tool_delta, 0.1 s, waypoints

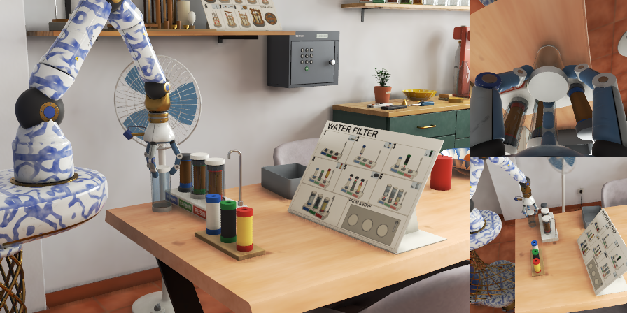R -226 397 1713, 0 100 0, 28 0 96, 51, tips 0 -33 145, 28 16 146, -30 17 146. Base. Camera 519, 0 20 98, 100 0 0

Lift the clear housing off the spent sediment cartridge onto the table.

R501499504500500499488t500500500i500500500m500500500
